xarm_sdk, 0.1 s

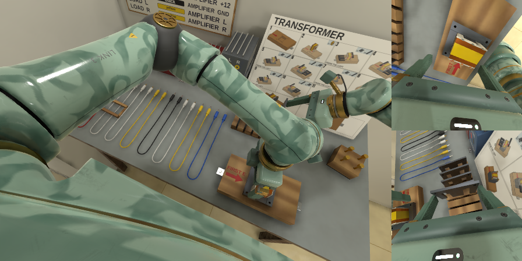R 550 -85 107, 0 70 -71, 100 -5 -5, 95. L 335 -54 85, 1 4 -100, -98 -18 -1, 110. Base. Head 25 60. Camera 128 29 576, 46 22 -86, 43 -90 0
right.set_servo_cartesian([550.4, -84.7, 107.3, -175.9, -44.5, 84.3])
right.set_gripper_position(737)
left.set_servo_cartesian([335.3, -53.6, 85.4, -179.3, 2.2, -79.3])
left.set_gripper_position(850)
base.move(0.0, 0.0, 0.0)
head.move(25.3, 59.5)

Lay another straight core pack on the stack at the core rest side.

right.set_servo_cartesian([534.8, -90.3, 142.6, -161.6, -42.0, 64.4])
right.set_gripper_position(657)
left.set_servo_cartesian([339.7, 0.6, 91.0, -177.7, 5.0, -67.2])
base.move(0.0, 0.1, 0.0)
head.move(25.4, 59.4)
